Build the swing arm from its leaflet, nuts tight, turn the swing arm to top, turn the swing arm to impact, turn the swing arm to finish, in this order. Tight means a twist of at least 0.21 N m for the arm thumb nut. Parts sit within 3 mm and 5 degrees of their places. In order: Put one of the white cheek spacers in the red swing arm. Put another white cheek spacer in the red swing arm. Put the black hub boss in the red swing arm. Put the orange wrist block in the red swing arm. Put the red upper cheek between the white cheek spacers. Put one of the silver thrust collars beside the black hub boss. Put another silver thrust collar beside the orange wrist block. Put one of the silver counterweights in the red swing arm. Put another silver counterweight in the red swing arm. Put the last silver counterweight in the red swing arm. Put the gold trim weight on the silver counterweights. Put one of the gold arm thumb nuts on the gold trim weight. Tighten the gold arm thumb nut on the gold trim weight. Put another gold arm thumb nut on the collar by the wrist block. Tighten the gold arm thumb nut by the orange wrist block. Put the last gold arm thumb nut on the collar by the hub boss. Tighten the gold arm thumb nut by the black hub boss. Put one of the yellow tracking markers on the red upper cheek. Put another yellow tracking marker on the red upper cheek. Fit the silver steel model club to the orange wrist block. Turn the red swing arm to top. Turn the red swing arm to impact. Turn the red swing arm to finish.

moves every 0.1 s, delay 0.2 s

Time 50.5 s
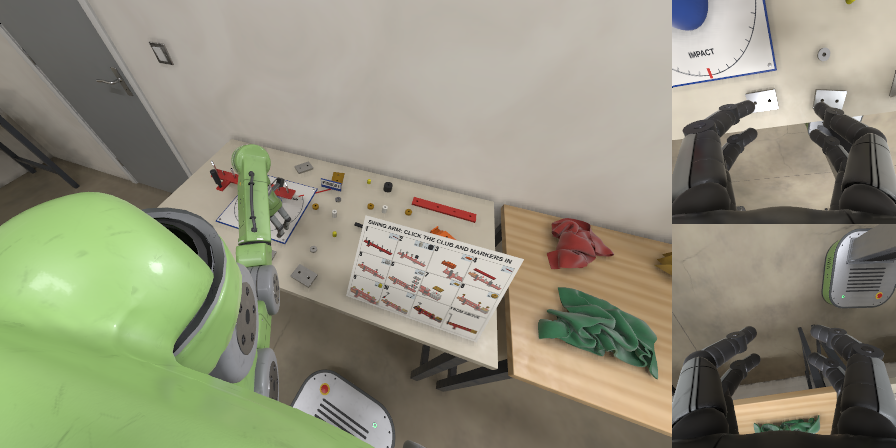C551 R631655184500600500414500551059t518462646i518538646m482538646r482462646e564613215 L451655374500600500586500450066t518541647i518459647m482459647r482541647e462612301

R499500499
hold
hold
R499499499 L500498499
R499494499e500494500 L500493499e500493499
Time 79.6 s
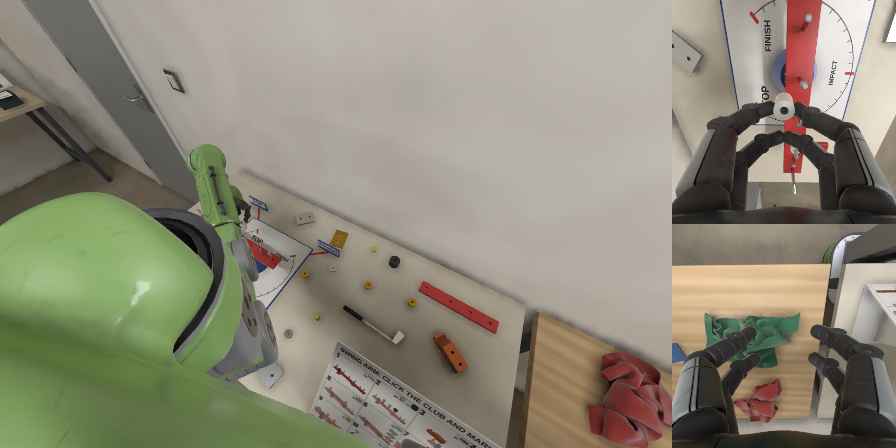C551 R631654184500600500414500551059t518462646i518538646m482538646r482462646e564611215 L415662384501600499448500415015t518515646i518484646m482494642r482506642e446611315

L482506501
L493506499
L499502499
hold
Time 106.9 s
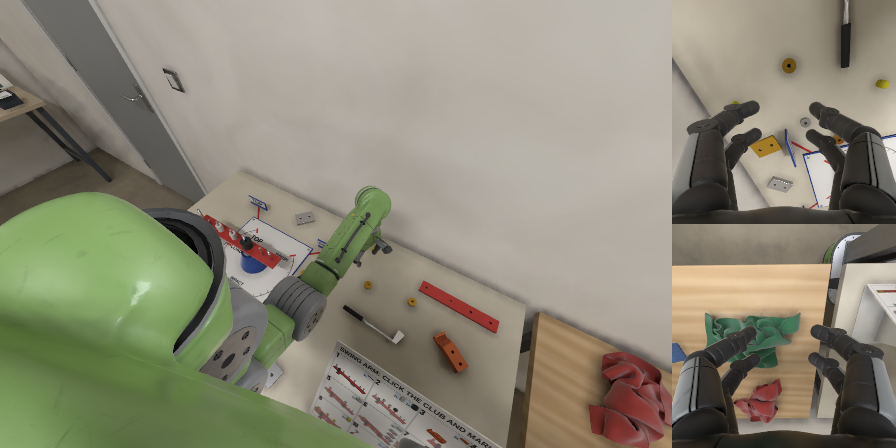C551 R631653184500600500414500551059t518462646i518538646m482538646r482462646e564609215 L530676358499600500423499436055t519535647i518465646m482465647r482536647e485618296

L557511471500506498500
L555510467500506499500
L552511462500506499500
L549510459500506499500
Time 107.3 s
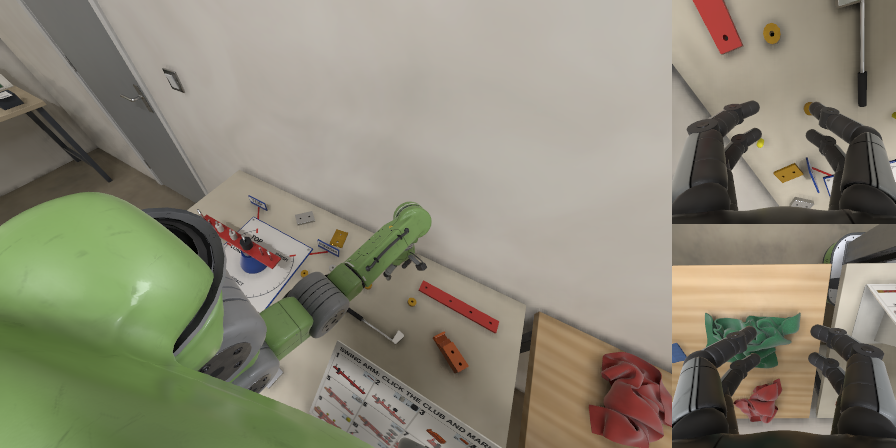C551 R631653184500600500414500551059t518462646i518538646m482538646r482462646e563609215 L554681347499600500418499442055t519535647i518465646m482465647r482536647e496617297

L545511455500505499500
L542510452500505498500
L538511449500506499500
L535510447500506499500
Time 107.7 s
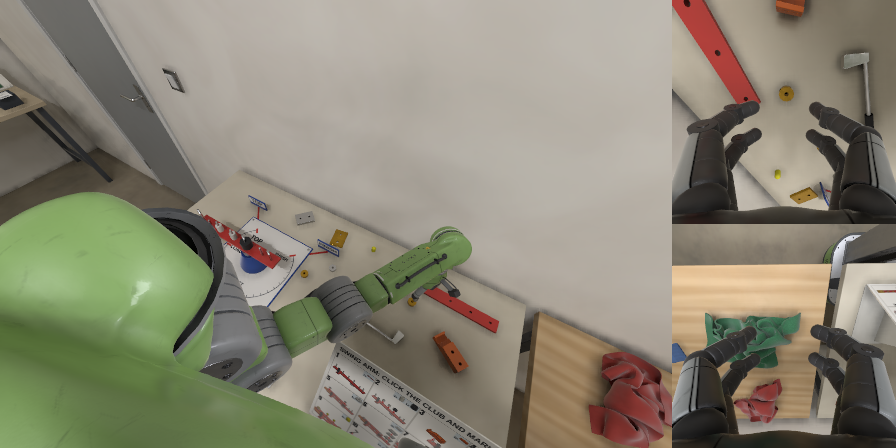C551 R631653184500600500414500551059t518462646i518538646m482538646r482462646e563609215 L571685331499600500415499448055t519535647i518465646m482465647r482536647e504616294

L532510444500506499500
L528510442499506499500
L522510445499505499500
L517509450499504499500
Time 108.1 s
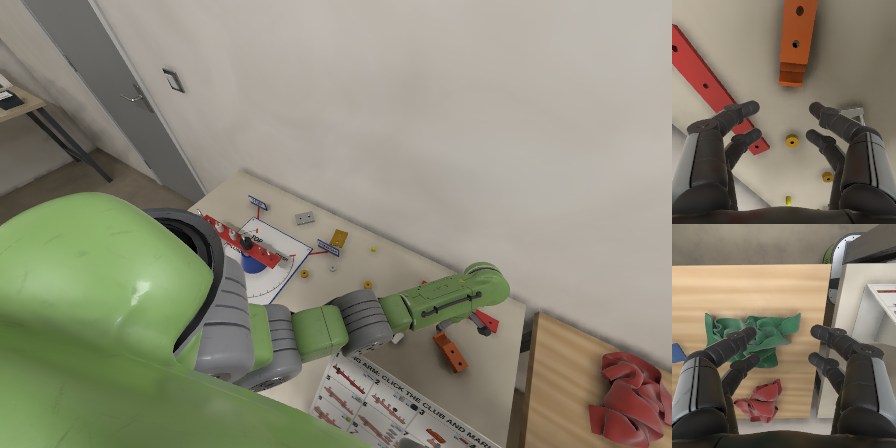C551 R631653184500600500414500551059t518462646i518538646m482538646r482462646e563609216 L587690307499600501410499456055t519535647i518465646m482465647r482536647e514614285

L510511462500503499500
L505512477500502499500
L501510489
L500504496499501499500
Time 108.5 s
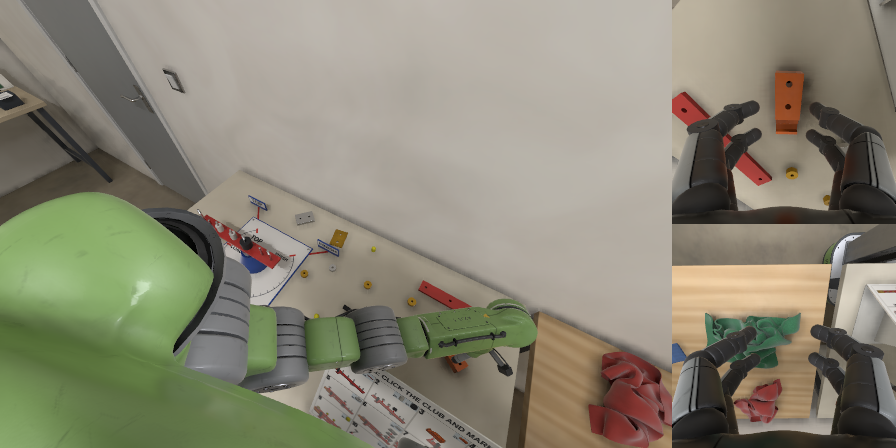C551 R631653184500600500414500551059t518462646i518538646m482538646r482462646e563609216 L593695291499600501408500460055t519535647i518465646m482465647r482536647e518614280

hold
hold
hold
hold
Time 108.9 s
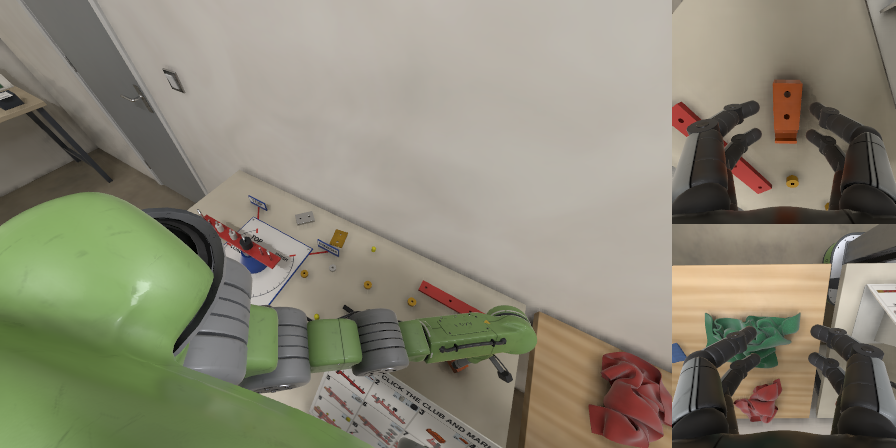C551 R631653184500600500414500551059t518462646i518538646m482538646r482462646e563609216 L593696290500600500408500461055t519535647i518465646m482465647r482536647e519614279

hold
L498499500
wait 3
L496509501500499500500
L494519502
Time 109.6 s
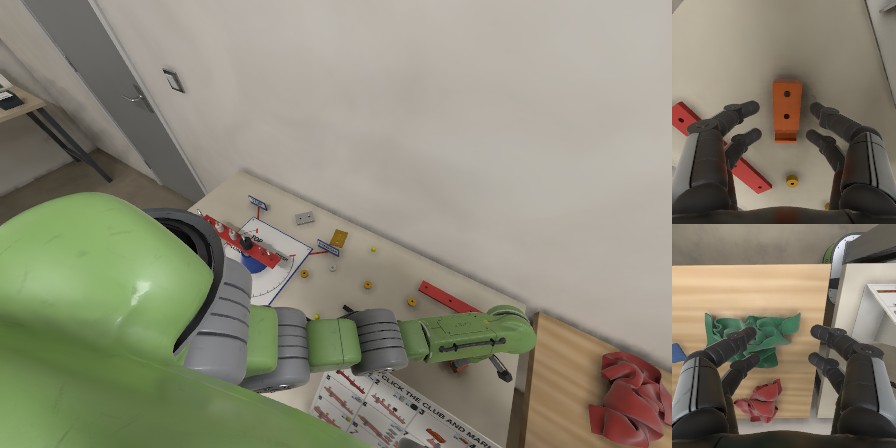C551 R631653184500600500414500551059t518462646i518538646m482538646r482462646e563609216 L593696290500600500408500461055t519535647i518465646m482465647r482536647e519614279

L494525502
L497522501
L498518500
L498513500
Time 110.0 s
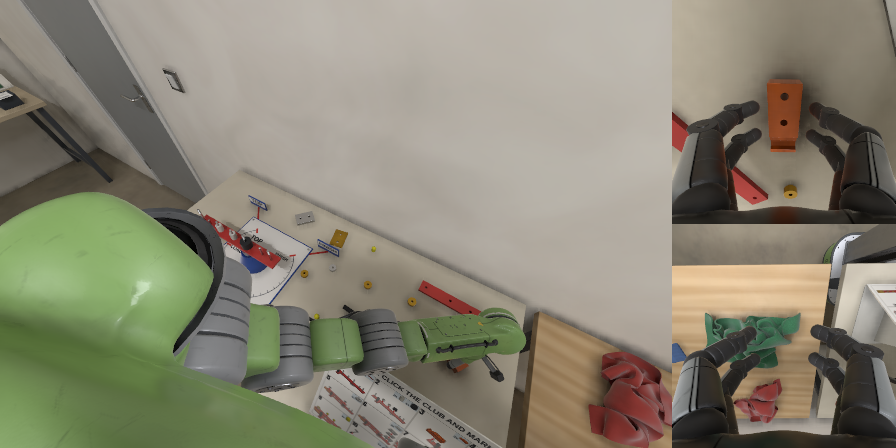C551 R631653184500600500414500551059t518462646i518538646m482538646r482462646e563609216 L592705291500600500408500460055t519535647i518465646m482465647r482536647e520616280

L498507500
hold
L499499500
hold
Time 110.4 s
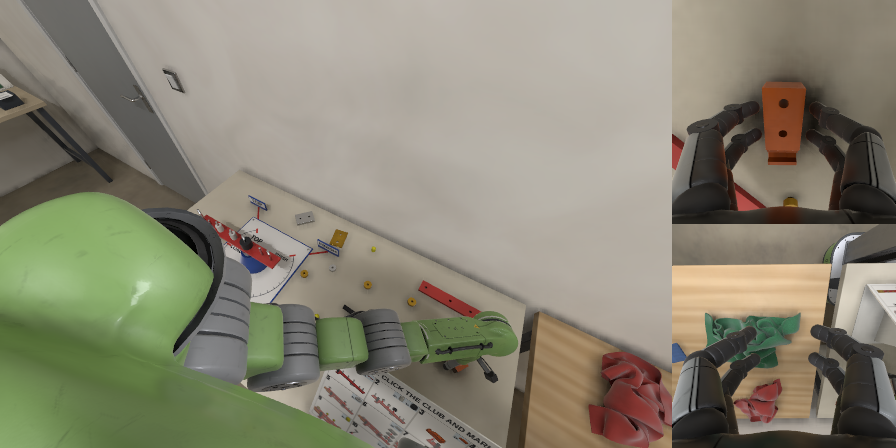C551 R631653184500600500414500551059t518462646i518538646m482538646r482462646e563609216 L591709291500600500408500460055t519535647i518465646m482465647r482536647e520617280

Lt500497500i500503500m500503500r500497500
Lt500492500i500508500m500508500r500492500
Lt500488500i500512500m500512500r500488500
Lt500489500i500512500m500512500r500488500
Lt500495499i500508498m500508498r500492498
Lt500489496i500517494m500518494r500484494
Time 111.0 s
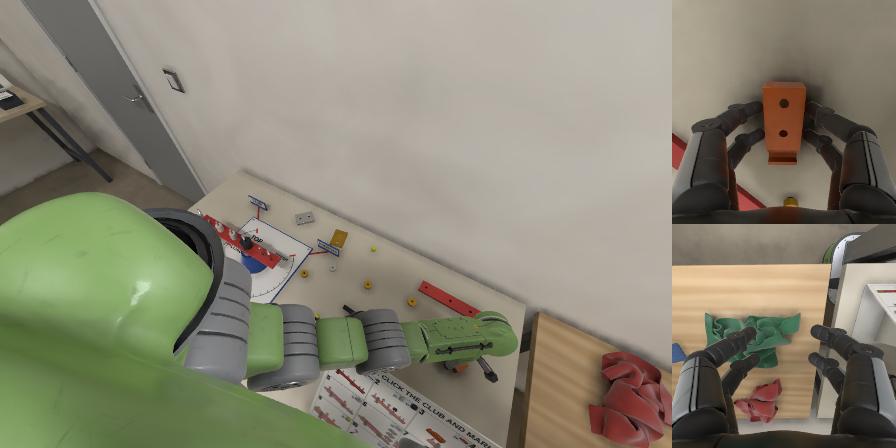C551 R631653184500600500414500551059t518462646i518538646m482538646r482462646e563609216 L591709291500600500408500460038t519526647i518473647m482473647r482527647e520617280

Lt500481492i500528489m500528488r500473489
Lt500480492i500528489m500529488r500472489
hold
Lm500528489
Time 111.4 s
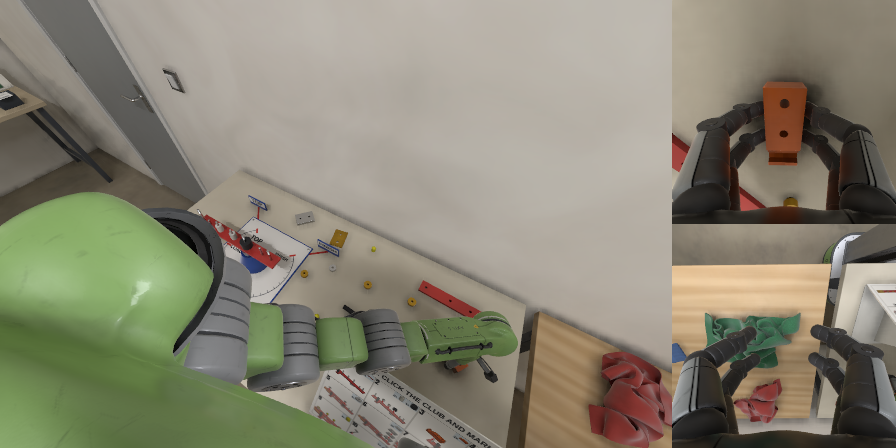C551 R631653184500600500414500551059t518462646i518538646m482538646r482462646e563609216 L591709291500600500408500460034t519525646i518475646m482475646r482525646e520617280

hold
Li500528489
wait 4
L499497500
hold
hold
hold
L499490499
L499482499
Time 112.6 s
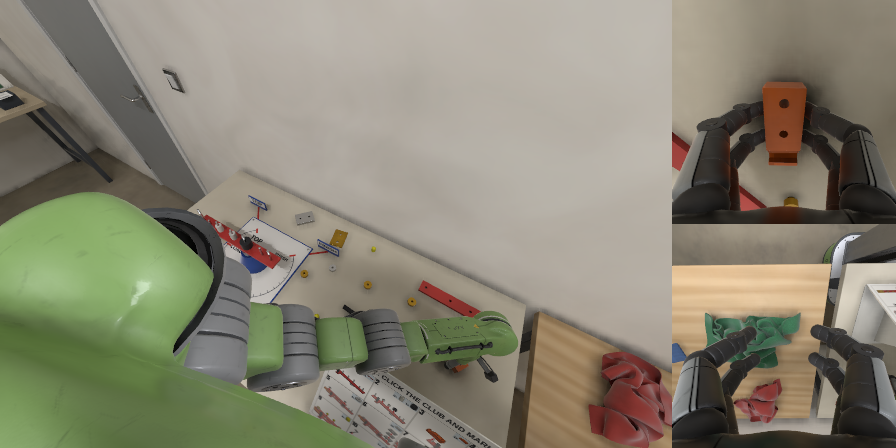C551 R631653184500600500414500551059t518462646i518538646m482538646r482462646e563609216 L591709291500600500408500460034t519525646i518475646m482475646r482525646e520617280

L499479500e495500499
L498483500e496500499
L499488500e499499499
hold
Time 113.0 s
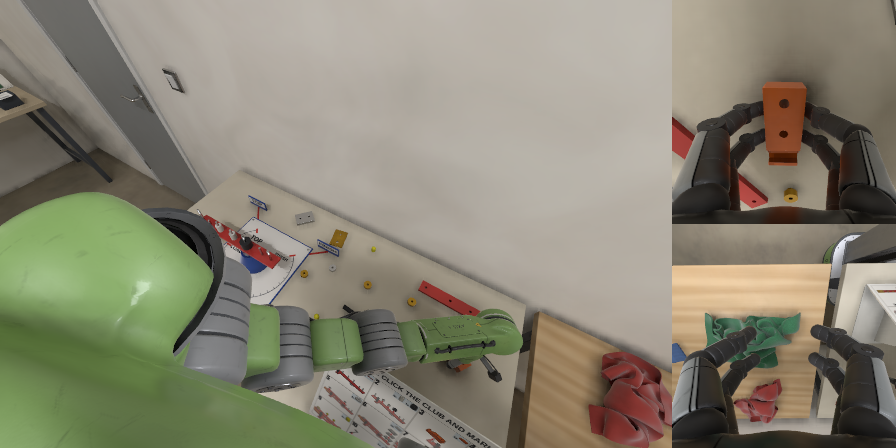C551 R631653184500600500414500551059t518462646i518538646m482538646r482462646e563609216 L591702291500600500408500460034t519525646i518475646m482475646r482525646e518617280

hold
hold
hold
hold
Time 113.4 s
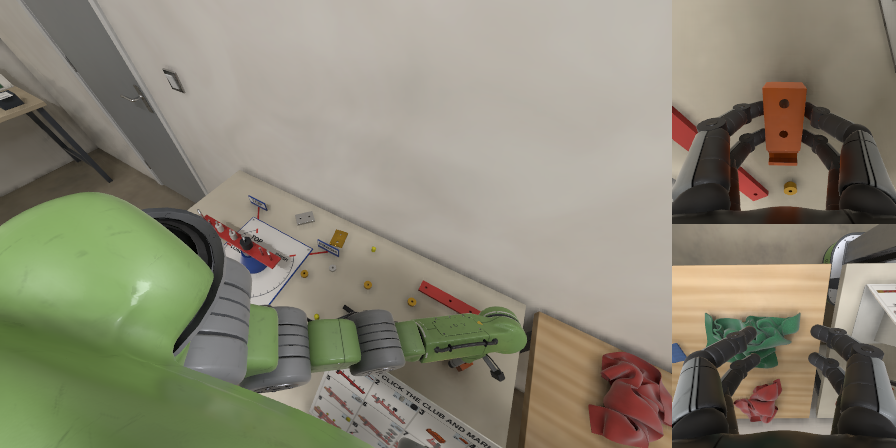C551 R631653184500600500414500551059t518462646i518538646m482538646r482462646e563609216 L592701291500600500408500460034t519525646i518475646m482475646r482525646e518617279

L498499500
hold
hold
L499499499
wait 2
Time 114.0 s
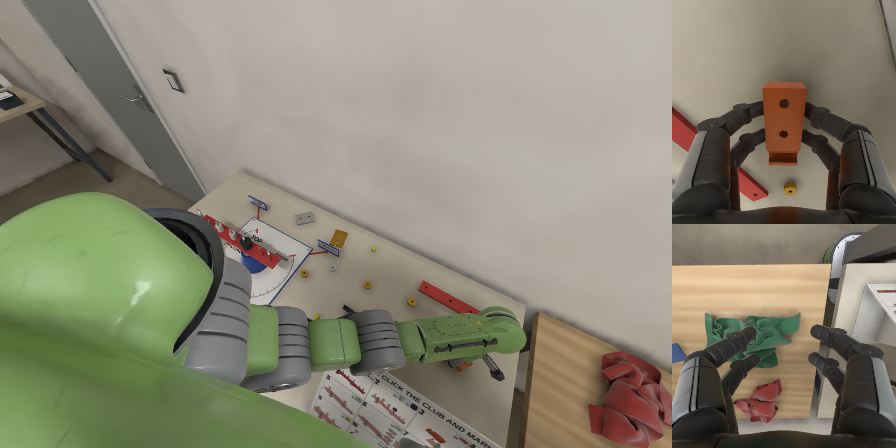C551 R631653184500600500414500551059t518462646i518538646m482538646r482462646e563609216 L591701291500600500408500460034t519525646i518475646m482475646r482525646e518617279

B500504500
B500517500
B499533500
B499544500
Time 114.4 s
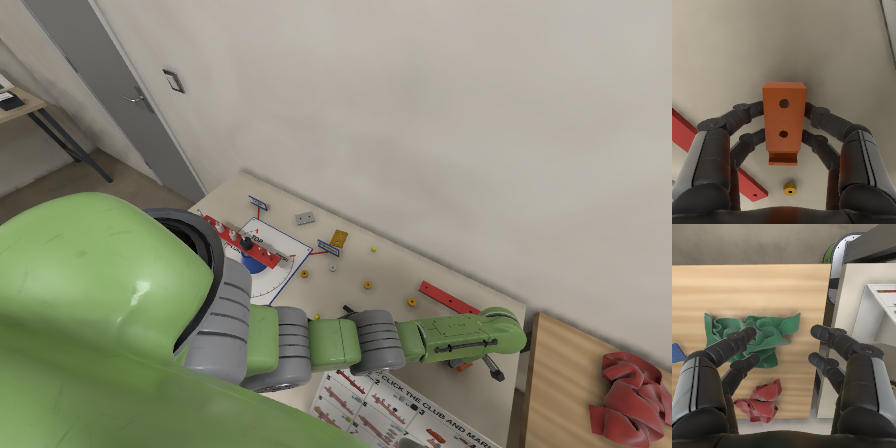C551 R630654184499600500414500551059t518462646i518538646m482538646r482462646e561609217 L590702291500600500408500460034t519525646i518475646m482475646r482525646e516617281

B498546500
B499539500
B499523500
hold
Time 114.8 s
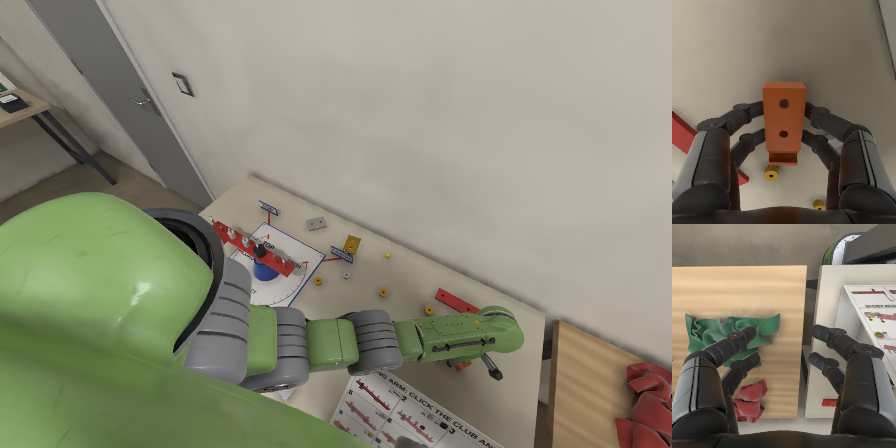C551 R630652184500600500414501551059t518462646i518538646m482538646r482462646e565609215 L591701291500600499408500460034t519525646i518475646m482475646r482525646e520617278

hold
hold
hold
hold
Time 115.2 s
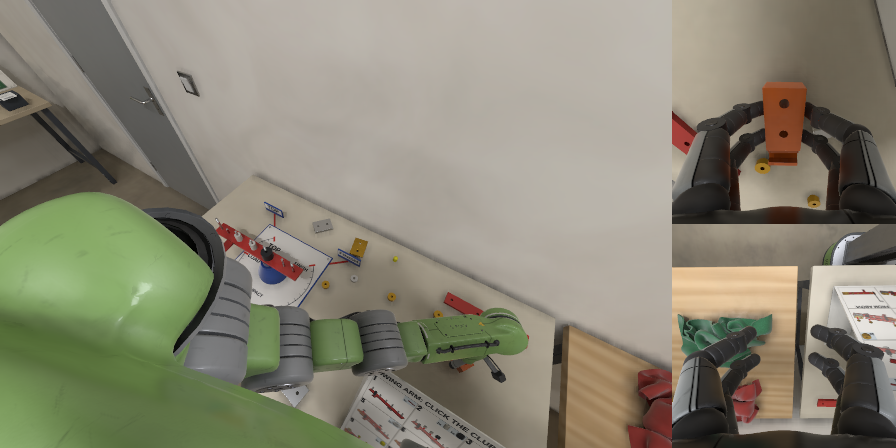C551 R631654184499600500414499551059t518462646i518538646m482538646r482462646e562609216 L591701291500600500408500460034t519525646i518475646m482475646r482525646e517617280

hold
hold
hold
hold
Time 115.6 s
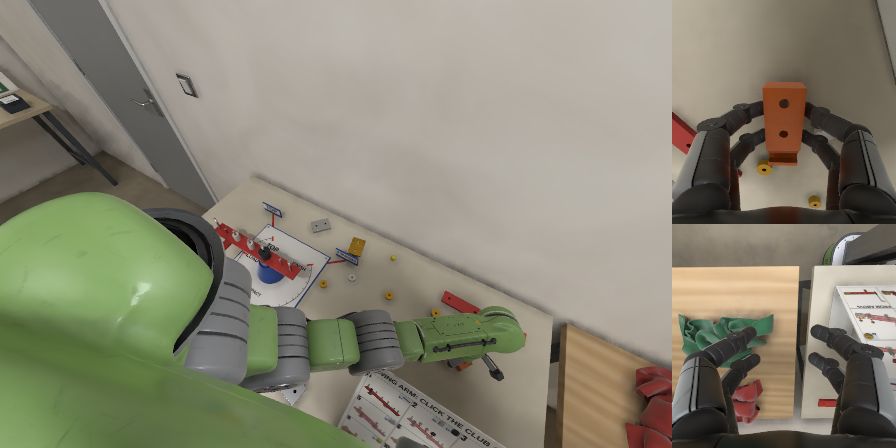C551 R631652184500600500414501551059t518462646i518538646m482538646r482462646e564609215 L592701291501600500408500460034t519525646i518475646m482475646r482525646e519617279

hold
L491496509500499500500
L478493521500498500500
L465490531500497500500
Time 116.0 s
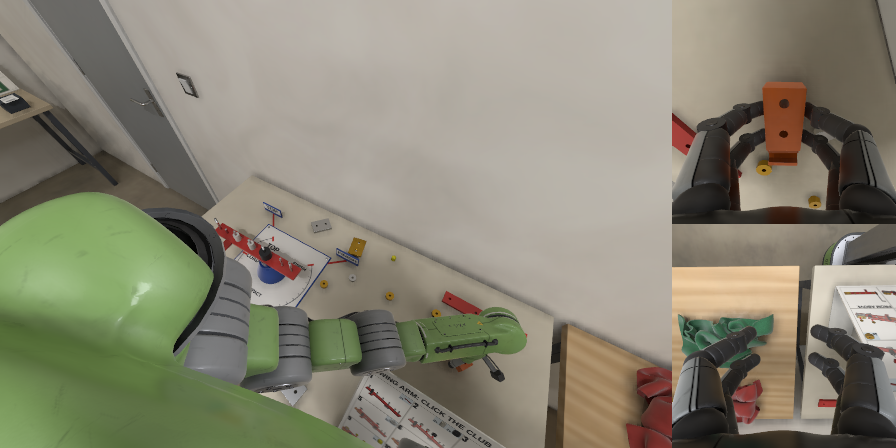C551 R631654184500600500414500551059t518462646i518538646m482538646r482462646e562609216 L590701292500600500408500460034t519525646i518475646m482475646r482525646e516617280

L460488536500496500500
L458488537500495500500
L458489536500495500500
L457489535501495501500
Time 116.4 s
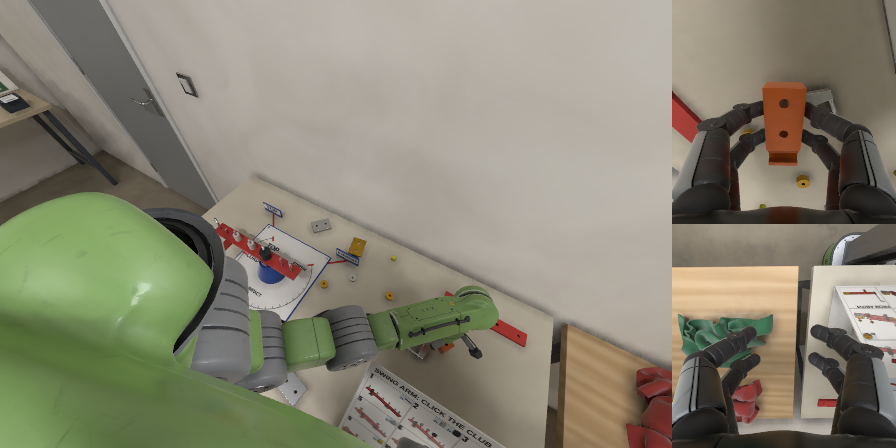C551 R631653184500600500414500551059t518462646i518538646m482538646r482462646e564609215 L576697305501600499411500455034t519525646i518475646m482475646r482525646e504621283

L456488534501496501500
L455488533500496501500
L454488534500496501500
L453488533500495501500
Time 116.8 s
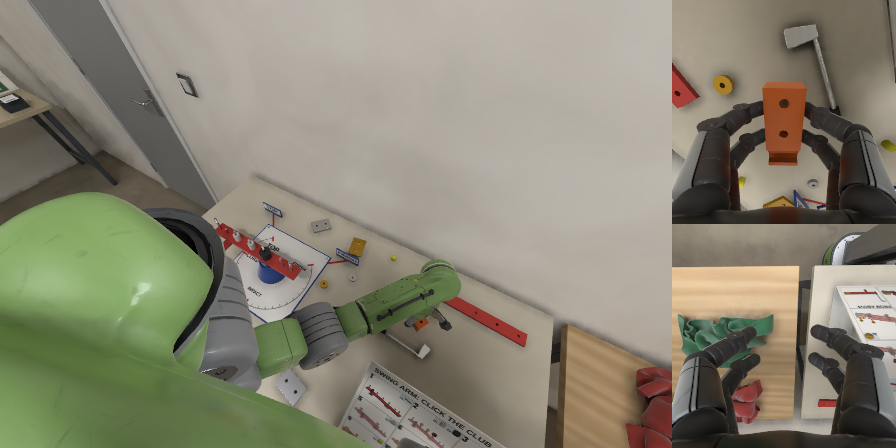C551 R631653184500600500414500551059t518462646i518538646m482538646r482462646e563609216 L558692320501600500414500450034t519525646i518475646m482475646r482525646e489623284

L453488533501495501500
L453489531501495501500e480502498
L453489531500496501500e482502499
L452488530500496501500e485500499
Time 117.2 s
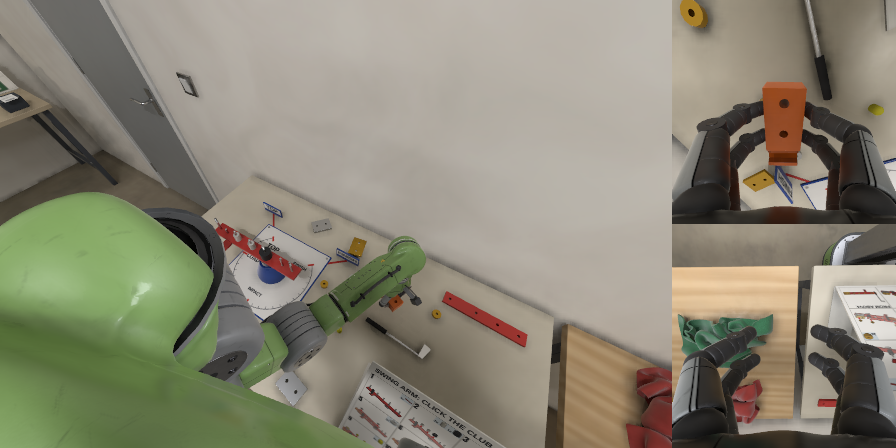C551 R631653184500600500414500551059t518462646i518538646m482538646r482462646e564609215 L540688333501600500417500444034t519525646i518475646m482475646r482525646e480623283

L451488530500495501500e487499500
L451488529501495501500
L451488529501496501500
L450488528501496501500
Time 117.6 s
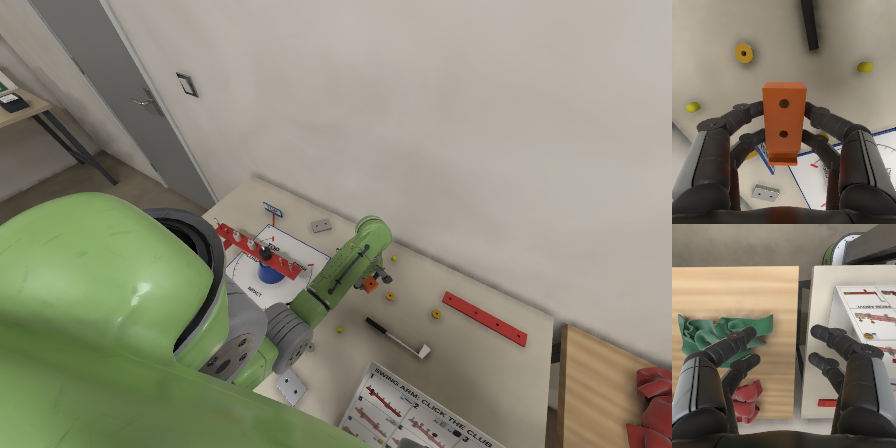C551 R631653184500600500414500551059t518462646i518538646m482538646r482462646e564609215 L520683345500600500421500439034t519525646i518475646m482475646r482525646e474623283

L450489528500495501500
L450488527500495500500
L450488527500495500500
L449488526501496501500
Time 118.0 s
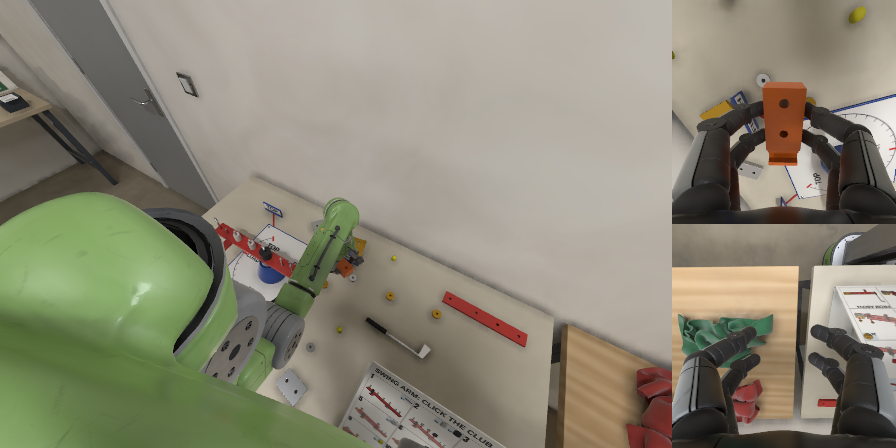C551 R631653184500600500414500551059t518462646i518538646m482538646r482462646e564609215 L500679356501600500425500434034t519525646i518475646m482475646r482525646e471621285

L449488526501496501500
L449488526501495501500
L449488525500495501500
L449488524500496501500
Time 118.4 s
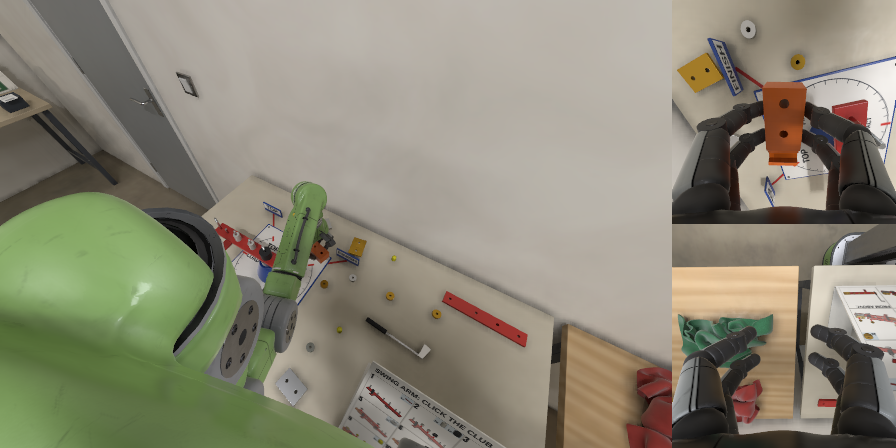C551 R631653184500600500414500551059t518462646i518538646m482538646r482462646e564609215 L480674367501600500429501429034t519525646i518475646m482475646r482525646e469620291

L449487524500496501500
Re500499500 L449487524501495501500e487496525
R499500499 L448488523501495501500
L448488522501495501500
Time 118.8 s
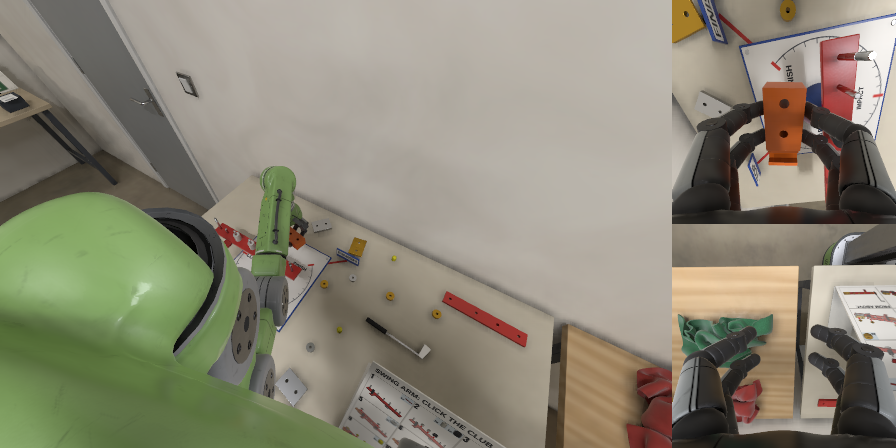C551 R631653184500600500414500551059t518462646i518538646m482538646r482462646e564609215 L461670375500600499433500426034t519525646i518475646m482475646r482525646e465617298

L448487522501496501500
L448487522500496501500
L448487521500496501500
L448486521501495501500
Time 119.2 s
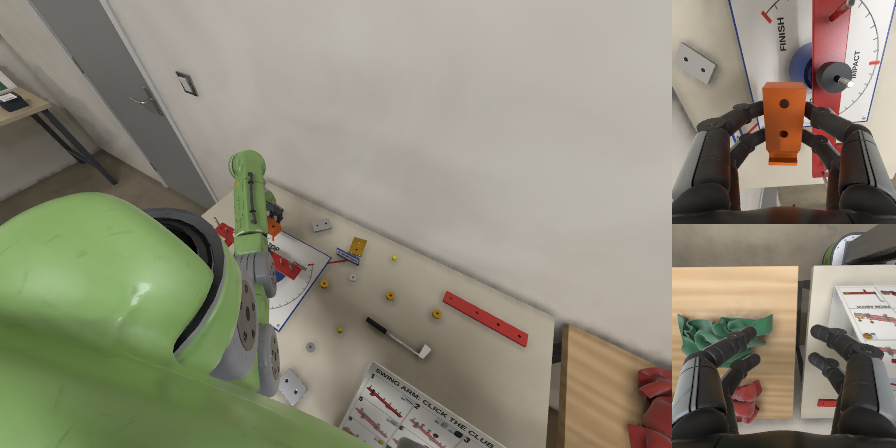C551 R631652184500600500414500551059t518462646i518538646m482538646r482462646e564608215 L438665386500600499439500421034t519525646i518475646m482475646r482525646e456612312

L448487521501495500500
L448486521501495500500
L449486520501496501500
L452487518501496501500
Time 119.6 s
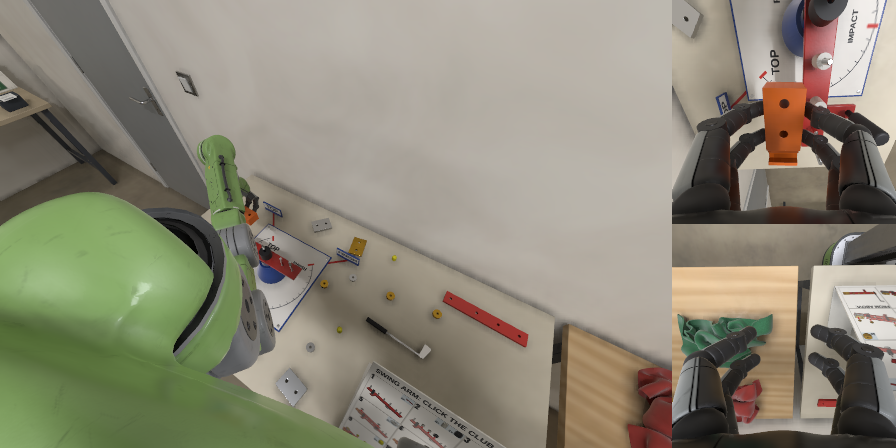C551 R631652184500600500414500551059t518462646i518538646m482538646r482462646e564608215 L417660394501600499444500417034t519525646i518475646m482475646r482525646e445604324

L459490515501497501500
L471497510502497501500
L484503506
L494503502
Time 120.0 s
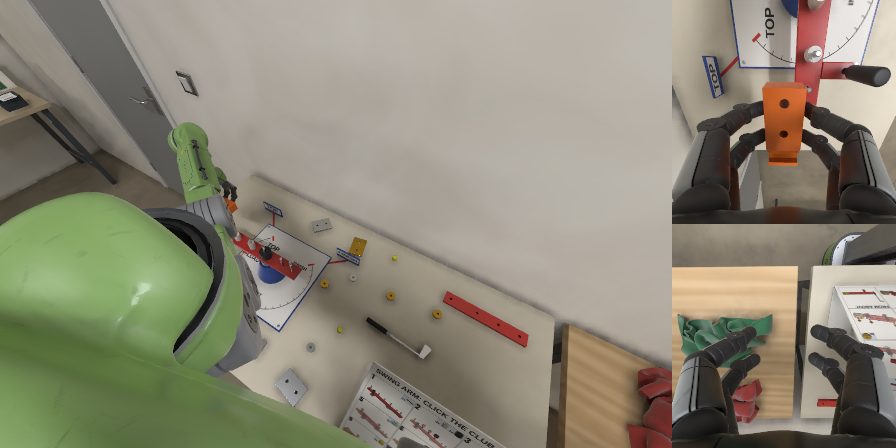C551 R631652183500600500414500551059t518462646i518538646m482538646r482462646e564608215 L400658400501600499448500415034t519525646i518475646m482475646r482525646e435595332

hold
hold
L501498499
hold
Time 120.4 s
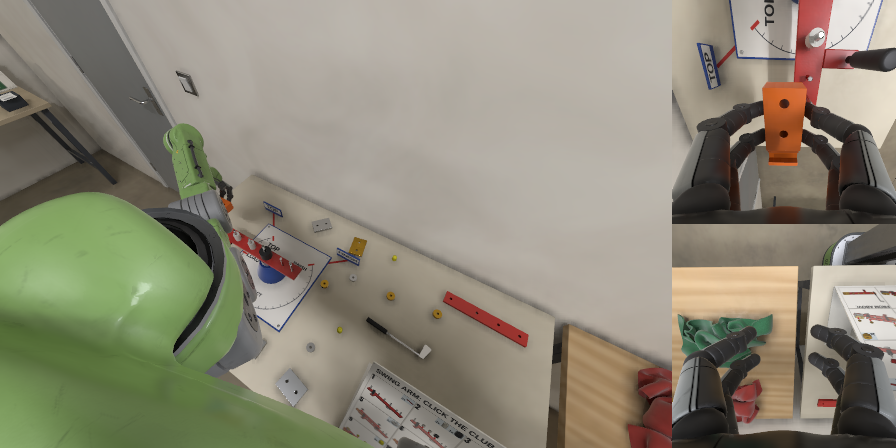C551 R631652184500600500414500551059t518462646i518538646m482538646r482462646e564608215 L398659401500600500449500414034t519525646i518475646m482475646r482525646e434595333

hold
hold
L501497498
hold
